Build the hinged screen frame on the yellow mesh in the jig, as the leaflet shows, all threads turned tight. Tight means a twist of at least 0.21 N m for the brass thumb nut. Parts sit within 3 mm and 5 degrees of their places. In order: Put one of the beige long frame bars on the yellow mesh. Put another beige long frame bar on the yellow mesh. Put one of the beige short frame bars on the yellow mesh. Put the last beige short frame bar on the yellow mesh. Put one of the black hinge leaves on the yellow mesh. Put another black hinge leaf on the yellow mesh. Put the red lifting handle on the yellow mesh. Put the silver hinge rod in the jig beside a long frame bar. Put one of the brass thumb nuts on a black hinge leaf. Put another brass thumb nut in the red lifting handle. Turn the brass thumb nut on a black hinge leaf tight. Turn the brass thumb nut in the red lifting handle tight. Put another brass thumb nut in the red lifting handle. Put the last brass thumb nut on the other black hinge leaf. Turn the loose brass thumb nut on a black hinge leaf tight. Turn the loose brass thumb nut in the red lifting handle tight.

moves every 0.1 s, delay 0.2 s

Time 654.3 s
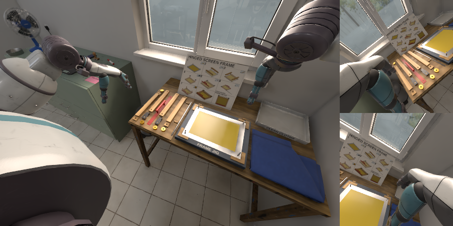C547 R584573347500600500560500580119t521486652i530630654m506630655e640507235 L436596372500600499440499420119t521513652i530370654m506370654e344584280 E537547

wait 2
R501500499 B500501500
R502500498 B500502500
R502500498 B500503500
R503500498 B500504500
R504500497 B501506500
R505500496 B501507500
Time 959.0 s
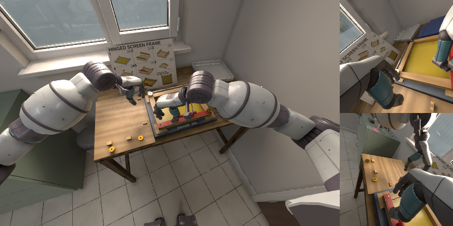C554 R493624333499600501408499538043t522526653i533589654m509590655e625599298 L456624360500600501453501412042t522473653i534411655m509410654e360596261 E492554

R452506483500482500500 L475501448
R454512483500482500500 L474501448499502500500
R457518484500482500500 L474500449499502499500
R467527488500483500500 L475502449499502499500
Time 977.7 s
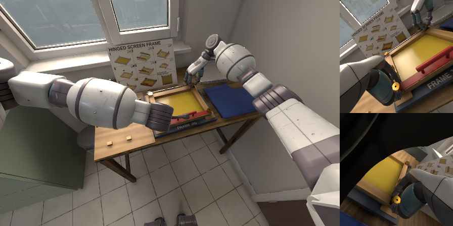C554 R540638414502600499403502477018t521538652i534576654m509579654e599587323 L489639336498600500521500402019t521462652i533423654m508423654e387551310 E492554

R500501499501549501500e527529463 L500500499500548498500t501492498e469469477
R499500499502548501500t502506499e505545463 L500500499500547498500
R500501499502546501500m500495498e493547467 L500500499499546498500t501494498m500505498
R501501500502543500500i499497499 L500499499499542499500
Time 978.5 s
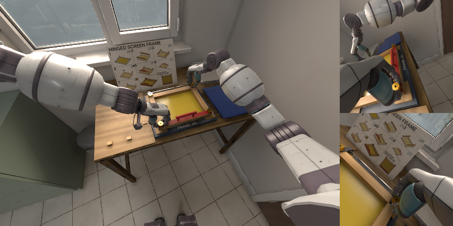C554 R540638413500600499458501591019t522538653i534576655m509578654e612612298 L488640335499600501408500461018t520461652i534423654m508422654e382509304 E492554

R500500500501513499500 L501499500499506500500
R499500500501512499500 L500499500500502500500
R500500499500512500500 Lt501492498i499502499m500505498
R500500499500512500500i499498500m499497499 L501499499t501494499
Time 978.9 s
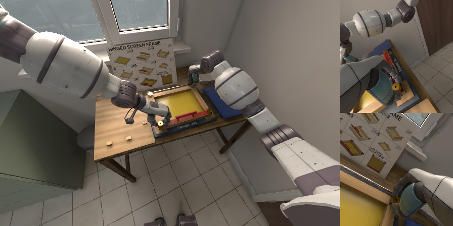C554 R540638413500600500477500597019t522538653i534576654m509578654e609614297 L488639335500600500404500474018t521462652i534424654m508423654e391500307 E492554

R500500500500512499500t501505499 Lt500495499m501504498
R500500500500511499500t501504499
R500500500500507499500t501503499i500498499m500498499 Lt501492498m500505498
R500500500500503500500 Lt501491498m500506498
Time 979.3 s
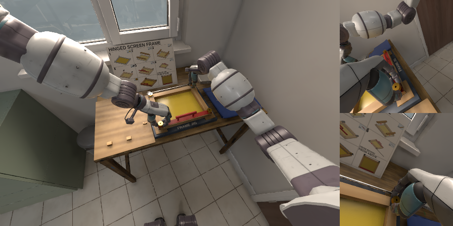C554 R540638413500600500495500600019t521538653i533576655m508578654e606616297 L488639335500600500403500474019t521462653i533424654m509423654e392500308 E492554

Lt501490497i500503499
Rt501505499 Lm500507497
Rt501506499m500498499 Lt501492498m500505498
Rt500502500i500499500m500499500 Lt500497500i500501500m500502499
Rt500499500i500501500m500501500 Lt500501500i500499500m500499500
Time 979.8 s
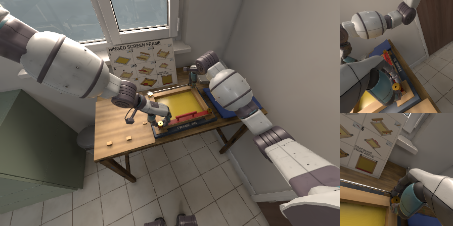C554 R540638413500600500499500600019t521537653i534576654m509578654e604617297 L488639335499600500403500474018t521462652i534424654m509423654e392500307 E492554

hold
Rt500499500i500501500m500501500 Lt500501500i499499500m500499500
Rt500499500i500501500m500501500 Li499498500m500499500
Rt500497500i500503500m500503500 Lt500502500i500497500m500497500
Rt500494500i500507500m500506500 Lt501505500i500494501m500493500
Ri500508500 Lt501505500i501494501
Rt500497500
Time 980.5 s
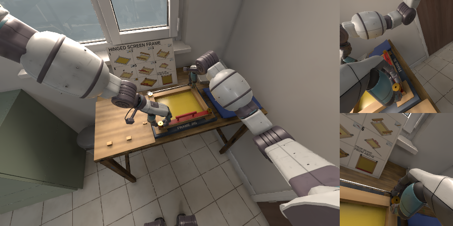C554 R540638413500600500499500600024t521535653i534578655m509580654e604617297 L488639335500600500403500474024t520465653i533421654m509420655e392500308 E492554

Lm500499500
Li500499500
Li500499500
R500500500500498500500 L500500500500498500500e490508497
R500500499500495499500 L500500500499496500500e478520493
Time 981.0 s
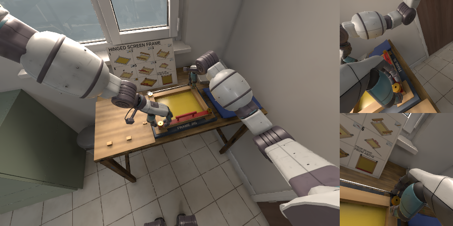C554 R540638413500600500499500600035t521530653i534586655m509585654e604617297 L488639335500600500403500474035t521469653i534415655m509414655e392500308 E492554

R500501499500487499500 L500501499499491499500e458545485
R500498501501478500500 L500499500500486499500
R500503499500472501500 L498503498500482500500
R501499500499467501500 L498499501500479500500e463556477
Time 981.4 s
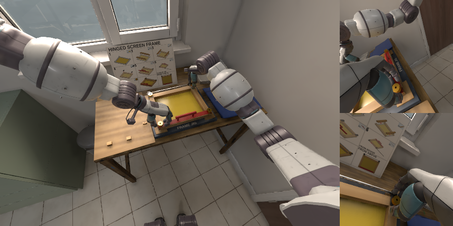C554 R539638413501600500490500600035t521530653i534586655m509585654e606616297 L488639335500600499405500468035t521469653i534415655m509414655e382508305 E492554

R502500500499461501500 L499499501500475500500
R503500501499456501500 L500500501500472500500
R502501500499454501500 L500501501501471500500e491541491
R502499501499454501500e489483523 L500500501501472500500
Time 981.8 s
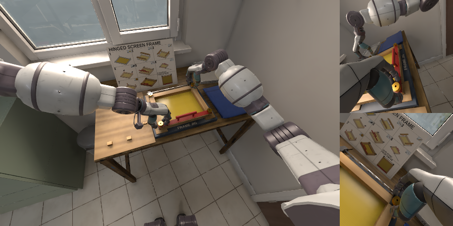C554 R540638413502600500446501584035t521530653i534586655m509586654e613610299 L488639335500600499419499441035t521469653i534415655m509414655e367532296 E492554

R501500501499453501500 L501500500501471500500
R501500502498451501500 L501501500500469500500
R500500502498450501500 L502501500500469501500e517523513
R499499502498450501500t500502500i500498500m500498500 L501501500500469501500
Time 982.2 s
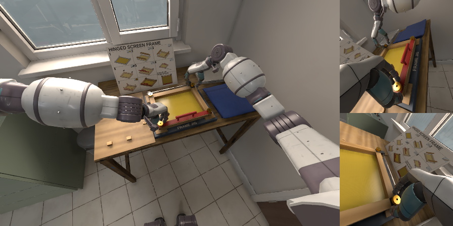C554 R540638413501600501403501525035t521530653i534586655m509586654e607600311 L488639335500600499455500411035t521469653i534415655m509414655e366550294 E492554

R499500501499449500500t500505500i500495500m500495500 L502500500500469501500e525519518
R499500501499449499500 L502501499500469501500
R499499501499450499500t500504500i500495500m500495500 L502500499500469501500e530518520
R498499500498455499500t500503500i500495500m500496500 L502501498500472501500
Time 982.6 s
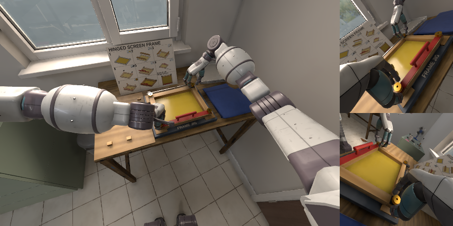C554 R540639414500600501411500454029t521533653i534583655m509582654e590588326 L487639336501600499499499400035t521469653i534415655m509414655e375559300 E492554

R499499500499472499500t500503500m501500500 L503500499500483501500
R500498500499489498500t500499500i499500500m500499500
Rt501504499i499498499m500497499 L502500500
Rt501510497i499494498m500494497
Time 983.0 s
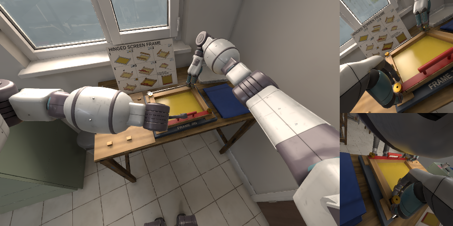C554 R540639414499600500444500417022t521536653i534579655m509579655e579579333 L488639335501600500531499405035t521469653i534415655m509414655e382564304 E492554

R500500500500500500500t501509498m500495498
Rt501507498i500496499
Rt501508498m500495498
Ri499496499 Le498514495
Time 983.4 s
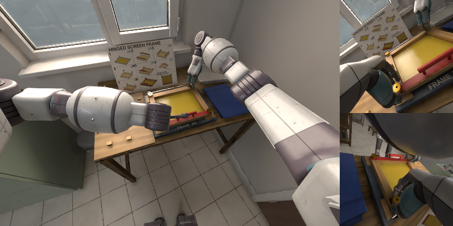C554 R540638414500600500446500416019t522538652i534577654m509578654e577579333 L488639335500600500531500405035t521469653i534415655m509414655e382564305 E492554

Rt500509498i499495499m499494498 Le497528489
Le497535485
Le498534484
Le499534483
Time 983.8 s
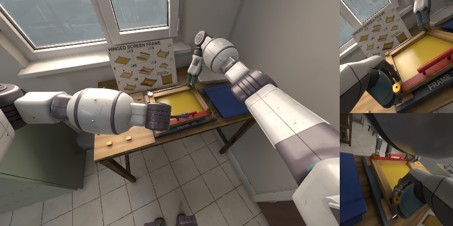C554 R540638414500600500446500416019t522538652i534577654m509578654e577579333 L488638335500600500531500405035t521469653i534415655m509414655e382569302 E492554

Rt500507498m500495498 L500501500e501534483
Ri499496499 Le502533483
Rt500506499 Le503533483
Rm500496499 Le505532483
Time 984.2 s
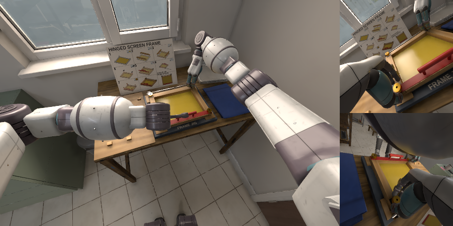C554 R540638414500600500446500416019t522538652i534577654m508578654e577579333 L488638336500600499531499405035t521469653i534415655m509414655e381583296 E492554

Ri500497499 L500501500e506532482
Le507531482
Rt500505498 Le508530482
Le510530482
